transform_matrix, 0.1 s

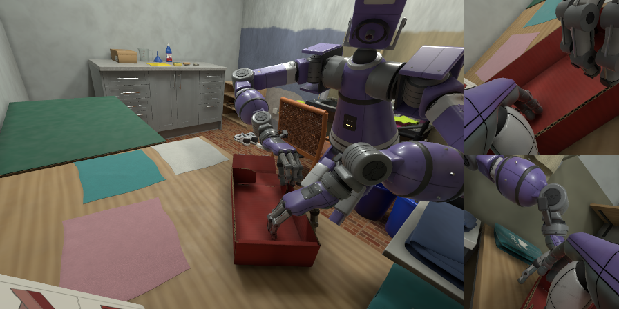R 487 89 70, 19 55 -81, 27 77 58, 55, tips 14 12 125, 21 82 125, 4 82 125, -12 82 121. L 568 185 19, -2 1 -100, -83 56 2, 85, tips 15 3 124, 21 -97 125, 4 -96 126, -13 -97 122. Base. Camera 936 391 406, -54 -70 -46, -81 58 8
right matrix: -0.944 0.269 0.193 0.487 0.331 0.767 0.549 0.089 -0.001 0.582 -0.813 0.070; gripper: 0.055; thumb: 0.014 0.012 0.125; index: 0.021 0.082 0.125; middle: 0.004 0.082 0.125; ring: -0.012 0.082 0.121
left matrix: -0.560 -0.828 -0.021 0.568 -0.829 0.560 0.013 0.185 0.001 0.024 -1.000 0.019; gripper: 0.085; thumb: 0.015 0.003 0.124; index: 0.021 -0.097 0.125; middle: 0.004 -0.096 0.126; ring: -0.013 -0.097 0.122
base: 0.000 0.000 0.000

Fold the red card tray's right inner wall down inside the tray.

right matrix: -0.918 0.326 0.225 0.496 0.396 0.748 0.532 0.070 0.006 0.577 -0.816 0.070; gripper: 0.052; thumb: 0.018 0.015 0.125
left matrix: -0.560 -0.827 -0.045 0.566 -0.828 0.560 0.023 0.186 0.007 0.050 -0.999 0.012; gripper: 0.086; thumb: 0.015 0.002 0.124; index: 0.021 -0.098 0.125; middle: 0.004 -0.100 0.127
